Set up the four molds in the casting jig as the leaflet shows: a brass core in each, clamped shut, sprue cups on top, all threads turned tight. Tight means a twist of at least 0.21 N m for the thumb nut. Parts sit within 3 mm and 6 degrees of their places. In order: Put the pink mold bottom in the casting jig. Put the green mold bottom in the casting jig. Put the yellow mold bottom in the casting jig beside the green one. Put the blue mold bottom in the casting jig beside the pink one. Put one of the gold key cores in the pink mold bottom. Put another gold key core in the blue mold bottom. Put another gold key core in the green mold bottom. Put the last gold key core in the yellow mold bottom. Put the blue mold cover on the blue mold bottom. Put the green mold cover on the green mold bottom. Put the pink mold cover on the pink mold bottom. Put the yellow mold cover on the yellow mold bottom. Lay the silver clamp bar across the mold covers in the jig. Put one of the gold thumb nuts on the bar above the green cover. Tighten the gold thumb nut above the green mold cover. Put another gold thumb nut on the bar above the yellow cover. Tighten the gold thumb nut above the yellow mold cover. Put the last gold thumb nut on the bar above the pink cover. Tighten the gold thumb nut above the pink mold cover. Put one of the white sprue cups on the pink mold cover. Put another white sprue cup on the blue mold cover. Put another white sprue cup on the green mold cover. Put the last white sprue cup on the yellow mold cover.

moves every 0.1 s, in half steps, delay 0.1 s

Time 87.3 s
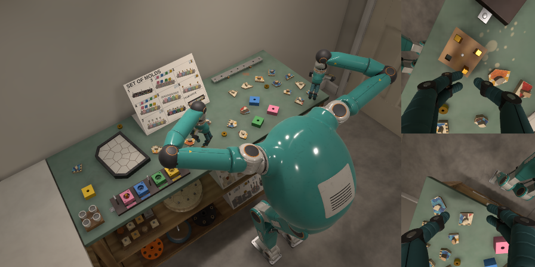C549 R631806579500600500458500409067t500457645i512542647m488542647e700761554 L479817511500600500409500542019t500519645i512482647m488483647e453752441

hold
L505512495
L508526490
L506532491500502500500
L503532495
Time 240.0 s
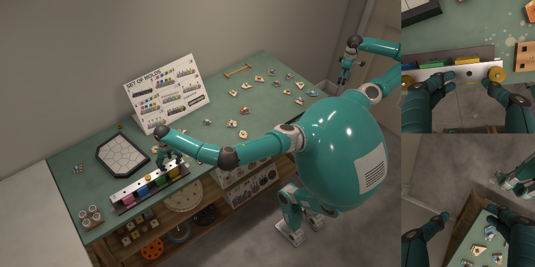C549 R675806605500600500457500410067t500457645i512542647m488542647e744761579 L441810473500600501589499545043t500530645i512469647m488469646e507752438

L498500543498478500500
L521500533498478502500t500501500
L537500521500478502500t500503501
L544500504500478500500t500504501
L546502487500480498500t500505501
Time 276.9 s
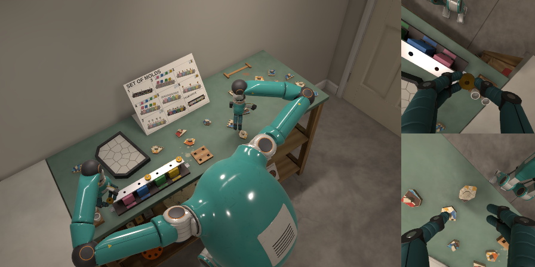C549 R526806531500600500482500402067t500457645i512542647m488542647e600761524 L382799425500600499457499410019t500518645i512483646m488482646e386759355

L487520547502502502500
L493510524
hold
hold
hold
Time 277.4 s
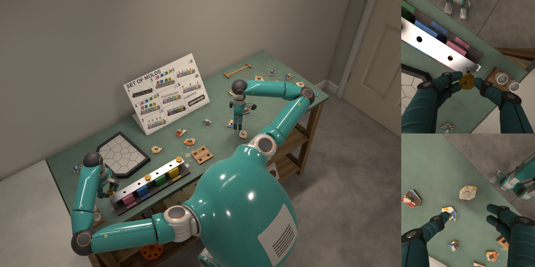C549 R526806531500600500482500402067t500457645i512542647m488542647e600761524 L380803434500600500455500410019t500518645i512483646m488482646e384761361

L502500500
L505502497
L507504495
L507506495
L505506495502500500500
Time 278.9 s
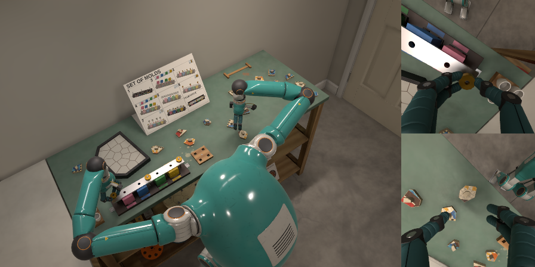C549 R526806531500600500482500402067t500457645i512542647m488542647e600761524 L382808432500600501455501410019t500518645i512482646m488482646e384763358

L500510500
L500508500
hold
L500500500
hold
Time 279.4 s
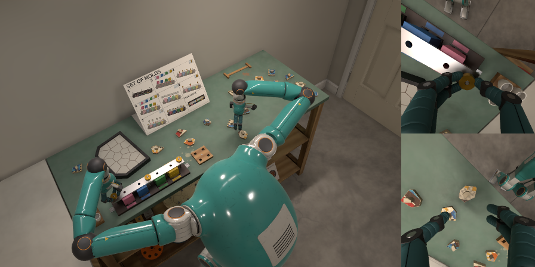C549 R527806531500600500482500402067t500457645i512542647m488542647e600761524 L382809432500600501455501410019t500519645i512483646m488482646e384763358

hold
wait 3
L500500500500530500500
L500500500500562500500
L498502500500584500500
L498502502500600500500
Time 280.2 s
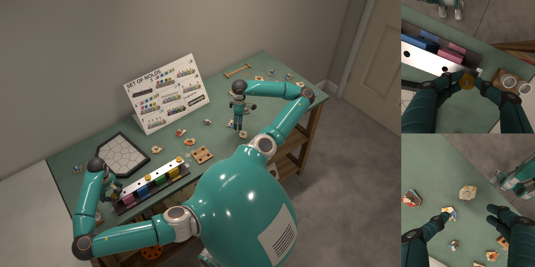C549 R526806531500600500482500402067t500457645i512542647m488542647e600761524 L382809432500600501430501429019t500519645i512483646m488482646e384764358

L498500502498608500500
L498502502498610500500
L500502502500608500500e499502504
L501500504500610500500
L501500504500606500500
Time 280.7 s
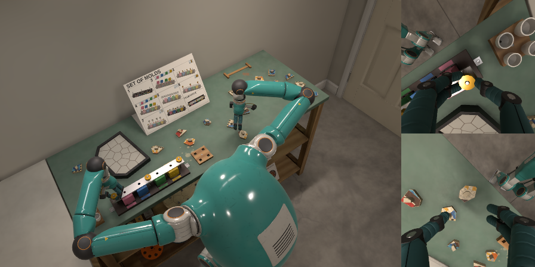C549 R526806531500600500482500402067t500457645i512542647m488542647e600761524 L382809433501600500403501523019t500519645i512483646m488482646e383765360

L501502504500600500500
L501502504500588500500
L501500504500572500500
L500500502500544500500
hold
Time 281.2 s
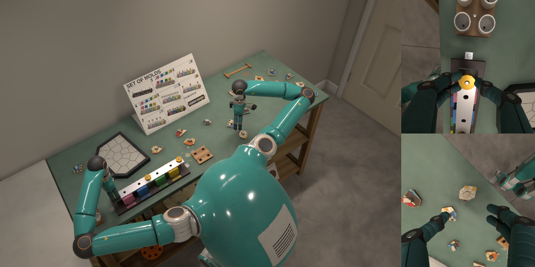C549 R526806531500600500482500402067t500457645i512542647m488542647e600761524 L382810433501600499450501586019t500519645i512482646m488482646e383767361

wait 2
L500502502t500493498i500505499m500506499
Lt500499500i500501500m500501500
Lt500502500i500499500m500499500
Lt500503500i500497500m500498500
Lt500504500i500496500m500497500
Lt500508500i500491500m500492500
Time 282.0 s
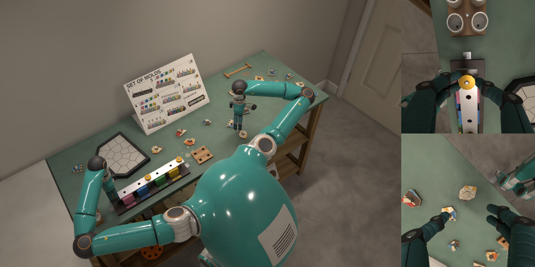C549 R526806531500600500482500402067t500457645i512542647m488542647e600761524 L382810433501600499452501588026t500522645i512479647m488479646e383767361

Lt500510500i500488500m500488500
Li500491500m500492500
Li500496500
hold
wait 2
L506498489502500502500
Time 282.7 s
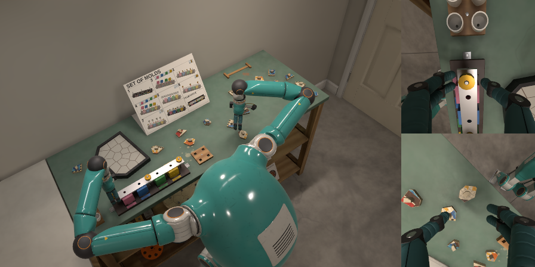C549 R526806531500600500482500402067t500457645i512542647m488542647e600761524 L382810433501600499452501588045t500532645i512469647m488469646e383767361

L514498479
L529498482
L541500490
L538502478500498500500e512482477
L529502462
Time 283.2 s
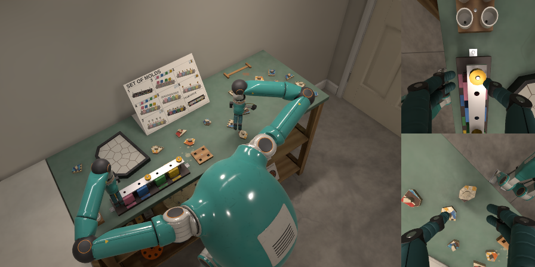C549 R526806532500600500482500402067t500457645i512542647m488542647e600761524 L389809430500600500452499588049t500535646i512469647m488469646e385764355

L507500452t500495500
L481500455498498498500t500494500
L457500470498494500500t500496500
L452502493
L459502520t500501500
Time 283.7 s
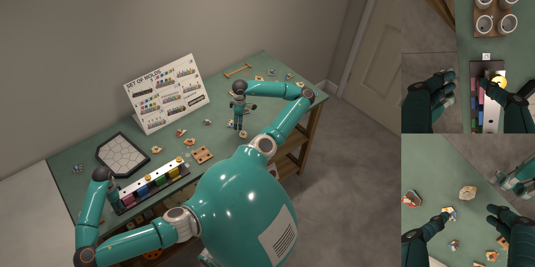C549 R526806531500600500482500402067t500457645i512542647m488542647e600761524 L386809420500600500450500587042t500529645i512469647m488469646e389761346

L473500540500498500500t500503500
L495500548t500505500
L518500547t500507501
L543500532500500500500t500506501
L551500508
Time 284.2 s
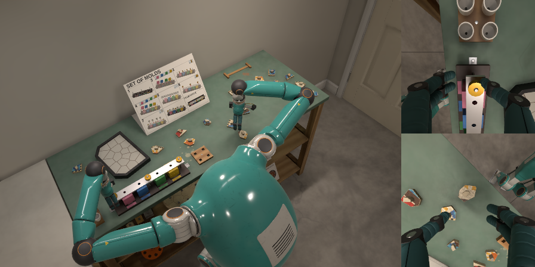C549 R526806531500600500482500402067t500457645i512542647m488542647e600761524 L383810430500600500449500586048t500534646i512469647m488469646e384766357

L543500481500500500500
L529500464t500498500
L507500454500498498500t500496499
L483500454500496498500t500494499
L457500468
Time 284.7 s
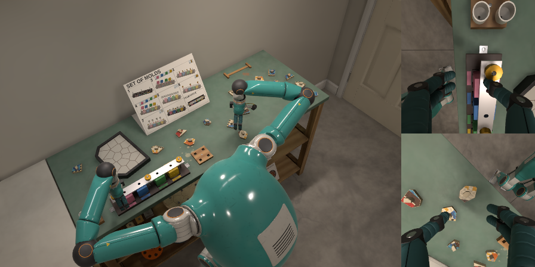C549 R527806532500600500482500402067t500457645i512542647m488542647e600761524 L392810424500600500449500586047t500533645i512469647m488469646e389762348

L449502490500496500500
L456502517500496500500
L469502539t500504501
L491500549500498500500t500506501
L516500548500498502500t500508502e481510547
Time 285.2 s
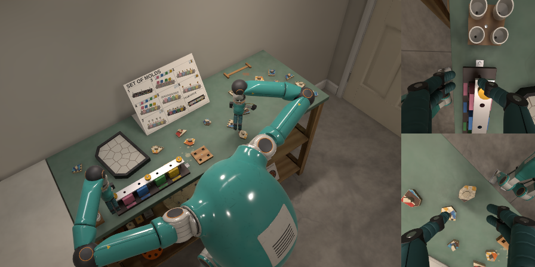C549 R526806531500600500482500402067t500457645i512542647m488542647e600761524 L381810425500600500446500584040t500527644i512469647m488469646e386765353

L540500535500500500500t500507501
L549500511500500500500
L544502483t500499500
L530502466500498500500t500497500
L506500456t500496500
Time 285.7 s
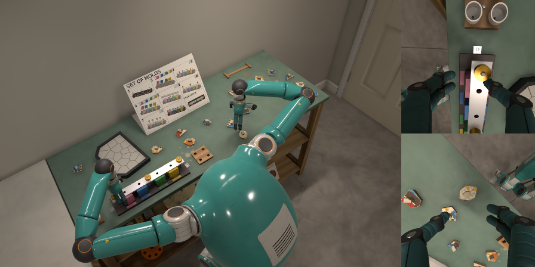C549 R527806532500600500482500402067t500457645i512542647m488542647e600761524 L391810428500600500445499583051t500537646i512469647m488469646e386764353

L483500454t500494499
L458500463498494500500t500494499
L449502488
L454502517500496500500
L467500537t500503501
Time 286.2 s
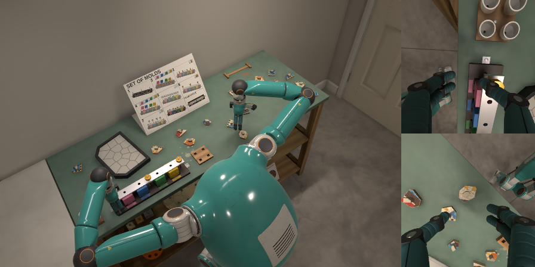C549 R526806531500600500482500402067t500457645i512542647m488542647e600761524 L385810421500600500443500582042t500528645i512469647m488469646e388762348

L489498547t500506501
L514500548500498500500t500508502
L538500537t500506501
L547500513500500500500t500501500
L544500485
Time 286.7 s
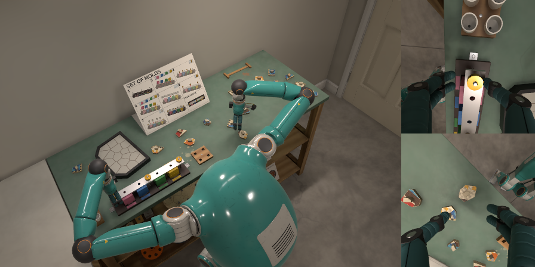C549 R526806532500600500482500402067t500457645i512542647m488542647e600761524 L387810431500600500442501581049t500535646i512469647m488469646e384766358

L532500465500498500500t500498500
L508500456t500496499
L485500454500498500500
L460500463t500494499
L448500486500494500500
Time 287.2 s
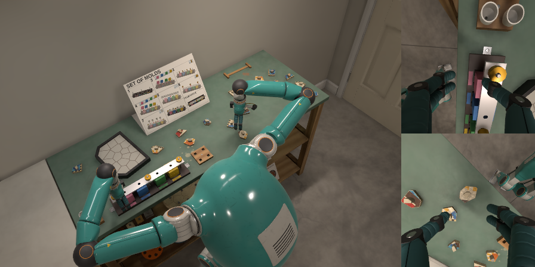C549 R527806532500600500482500402067t500457645i512542647m488542647e600761524 L391810422500600500442500581044t500531645i512469647m488469646e389762347

L454502515
L466502535t500503501
L489500547500498500500t500505501
L512500549t500507502e481510547
L536500540502500500500t500506501e488504531
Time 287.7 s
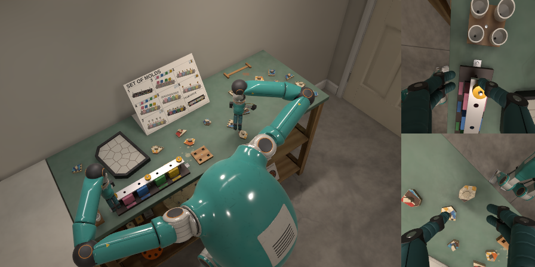C549 R526806531500600500482500402067t500457645i512542647m488542647e600761524 L382810427500600500439500579045t500531645i512469647m488469646e385765356

L548498515
L546500487500500500500
L534500467500498500500t500498500
L512500457
L489500453500498500500t500495499
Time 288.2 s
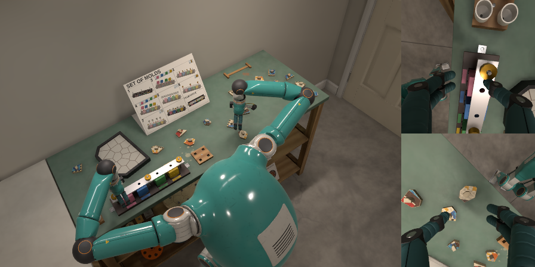C549 R527806532500600500482500402067t500457645i512542647m488542647e600761524 L393810427500600500439500579050t500537646i512469647m488469646e386763352

L460500461498494500500t500495499
L447500482
L452502514500496500500
L464500536t500502500
L487500547
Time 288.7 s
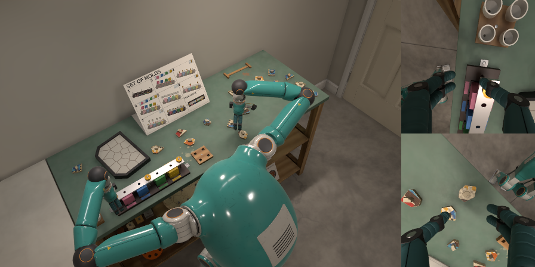C549 R526806531500600500482500402067t500457645i512542647m488542647e600761524 L383810423500600500436500577041t500528645i512469647m488469646e387764351

L510500549500498500500t500505501
L536500538t500504501
L548500515
L547500489500498502500
L536500466t500498500
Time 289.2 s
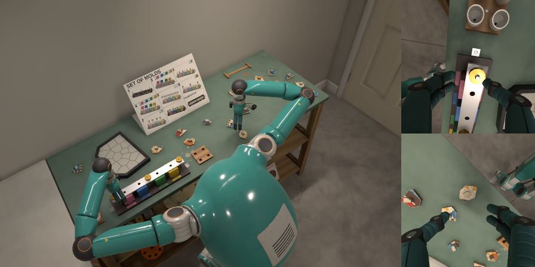C549 R527806532500600500482500402067t500457645i512542647m488542647e600761524 L389810431500600500436500576049t500535646i512469647m488469646e384766357

L513500455t500497500
L491500453500498498500t500495499
L462500463t500496499
L450500483500496500500
L453500511500496500500
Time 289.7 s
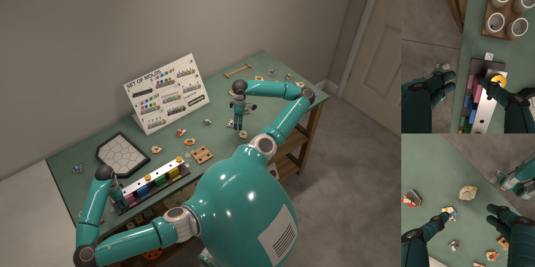C549 R527806531500600500482500402067t500457645i512542647m488542647e600761524 L388810421500600500435500576043t500529645i512469647m488469646e389762347

L464500534t500502501
L487500547t500504501
L504500550t500506501e480512551
L505502546502500500500t500508501e484510542
L498502533t500504501
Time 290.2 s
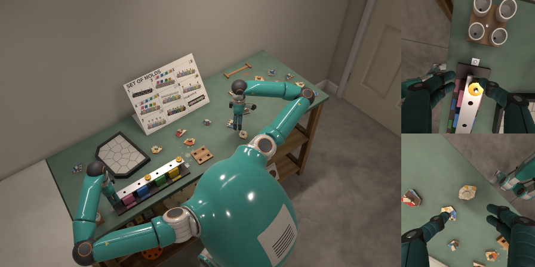C549 R526806531500600500482500402067t500457645i512542647m488542647e600761524 L382810430500600500433500574046t500532645i512469647m488469646e384766358

L493500514t500501500
Lt500499500
hold
hold
L500502500t500496500i500505500m500504500
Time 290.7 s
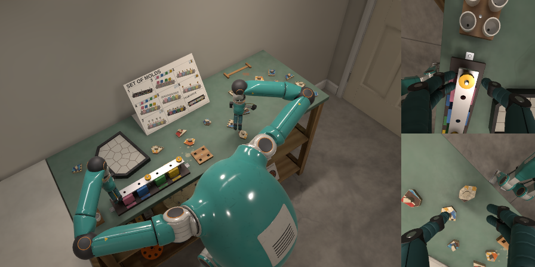C549 R527806531500600500482500402067t500457645i512542647m488542647e600761524 L382810433500600500433500574047t500533646i512469647m488469646e383767360

Lt500495500m500505500
Lt500495500i500505500
Lt500495500i500505500m500505500
Lt500495500i500505500m500504500
Lt500495500i500505500m500504500
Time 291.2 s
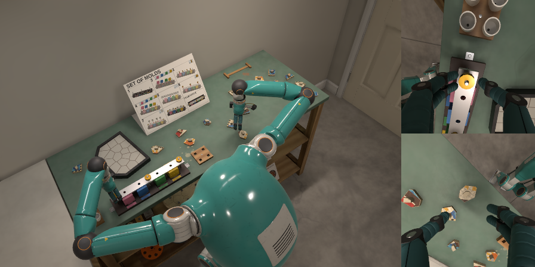C549 R526806531500600500482500402067t500457645i512542647m488542647e600761524 L382810433500600500433500574033t500526646i512476647m488476646e383767360

Lt500495500i500505500m500504500
Lt500495500i500505500m500504500
Lt500495500i500505500m500504500
Lt500495500i500501500m500504500
Lt500499499i500502499m500501500
Lt500490496i500509497m500507498
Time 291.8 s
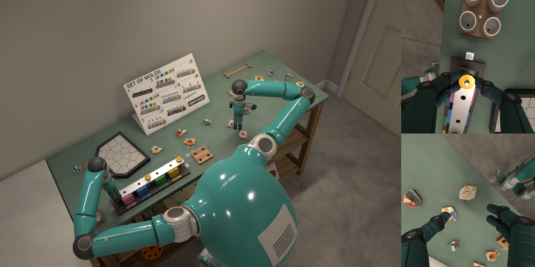C549 R526806531500600500482500402067t500457645i512542647m488542647e600761524 L382810433500600500433500574021t500519645i512482647m488481646e383767360

Lt500481492i500517494m500514495
Lt500475488i500521491m500519492
L500500500500504500500
L500500502500516500500t500475488i500520492m500519493
L500500502500530500500
L500500500500538500500
L500500500500538500500i500521492
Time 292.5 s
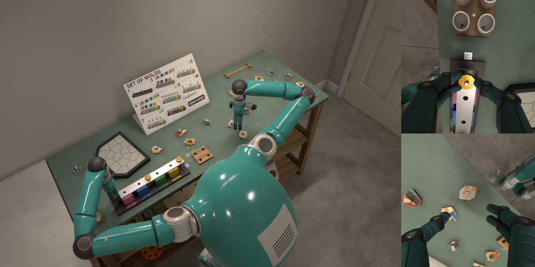C549 R527806531500600500482500402067t500457645i512542647m488542647e600761524 L382810433500600500448500586019t500518645i512481647m488482646e383768360

L500500500500528500500
L500500500500518500500
L498500500500514502500
L498500500500514502500
L498500500500514500500i500523491m500516494
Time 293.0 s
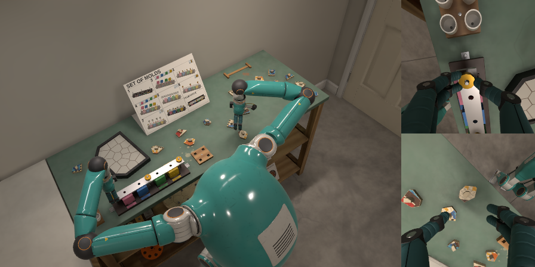C549 R527806531500600500482500402067t500457645i512542647m488542647e600761524 L382810433500600500465500594018t500518645i512481647m488483646e383768360

L496500499500514500500
L496500499500512500500
L496500501500512500500
L496500501500514500500
L496500499502514500500
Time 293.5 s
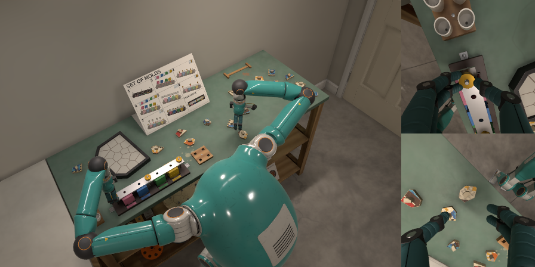C549 R527806531500600500482500402067t500457645i512542647m488542647e600761524 L382810433500600500477501597018t500517645i512480647m488484646e383768361

L496500499502514502500
L496500501500514502500
L496500501500512500500
L496500501500512500500
L496500501500514500500
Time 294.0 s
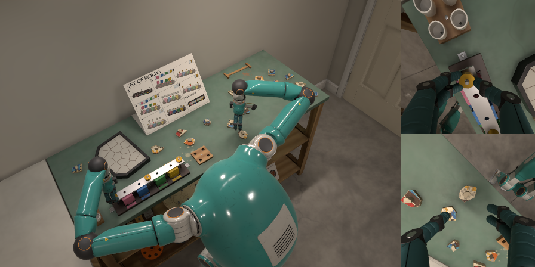C549 R527806531500600500482500402067t500457645i512542647m488542647e600761524 L382810433500600500488500599018t500518645i512480647m488484646e383769360

L496500501500514502500
L496500501500514502500t500477489i500525490m500514494
L496500501500514500500
L496500501500514500500
L496500501502514500500
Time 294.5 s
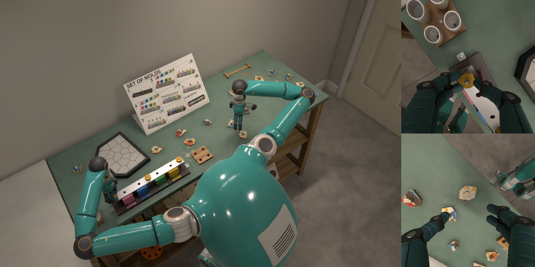C549 R527806531500600500482500402067t500457645i512542647m488542647e600761524 L383810433500600500501500600018t500517645i512480647m488485646e383769361

L496500501502514500500
L496500501500514500500
L496500501500514500500
L496500501500514502500
L496500501500514502500
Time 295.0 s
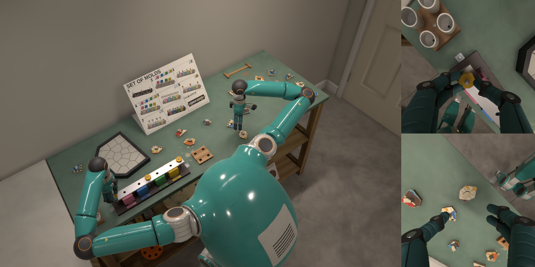C549 R527806531500600500482500402067t500457645i512542647m488542647e600761524 L383810433500600500513500599018t500517645i512480647m488485645e383769360

L496500501500514500500
L496500501500514500500
L498500500500498500500
L498500500500494500500
hold
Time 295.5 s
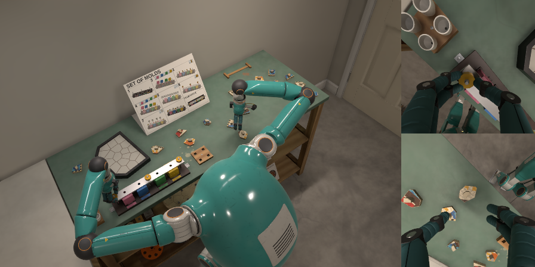C549 R527806531500600500482500402067t500457645i512542647m488542647e600761524 L383810433500600500517500599018t500517645i512481647m488485645e383769360

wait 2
Lt500480491i500521491m500511496
Lt500492497i500509497m500505498
Lt500501500i500499500m500499500
Lt500502500i500498500m500498500
Lt500503500i500498500m500497500
Lt500504500i500497500m500496500
Lt500508500i500494499m500492500
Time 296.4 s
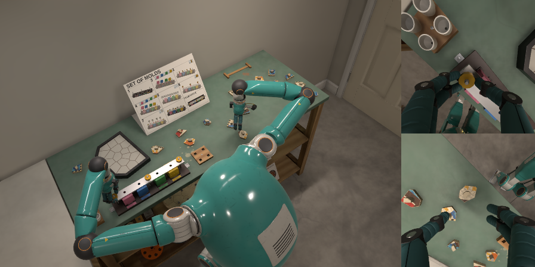C549 R527806531500600500482500402067t500457645i512542647m488542647e600761524 L383810433500600500517500598024t500521645i512477647m488482646e383769360

Lm500490500
Li500497499
Li500499500m500497501
hold
hold
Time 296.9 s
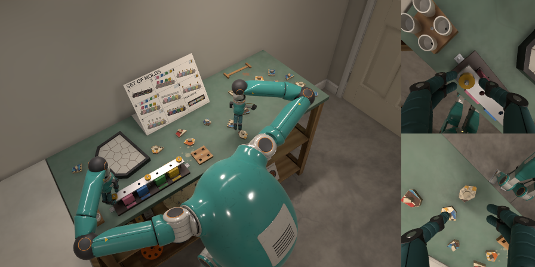C549 R526806531500600500482500402067t500457645i512542647m488542647e600761524 L382810433500600500517500598038t500528645i512472646m488472647e383769360

L502478500
L507456503
L526454519e494476524
Re500498500 L552464537e496466540
L578476554500502500500e494470560
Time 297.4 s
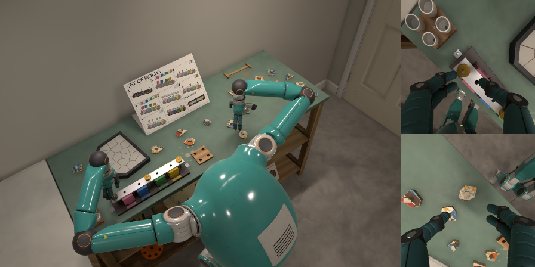C549 R526806531500600500482500402067t500457645i512542647m488542647e600760524 L388801437500600500517500598038t500528645i512472647m488473647e382764366

L597488566e493474579
L601494568500502500500e496480593
L599496566500502500500e498488594
L578498552
L554498536e506486550
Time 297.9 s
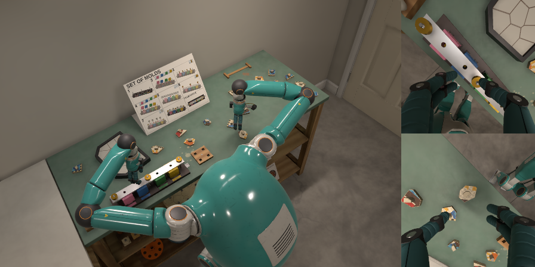C549 R527806532500600500482500402067t500457645i512542647m488542647e600760524 L414799454499600500519500598038t500528645i512472647m488473647e381759390

L528500517
L507498505
hold
hold
L498512502
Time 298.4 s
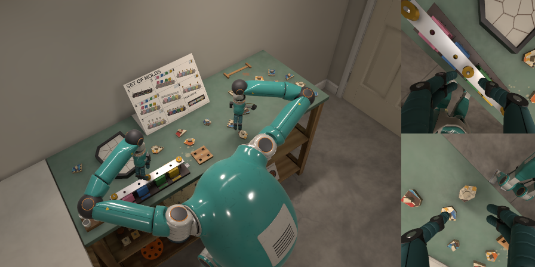C549 R526806531500600500482500402067t500457645i512542647m488542647e600761524 L418799456500600500519500598038t500528645i512472647m488473647e382758393

L498524502
L498536502
L498542502
L498538502
L500528500
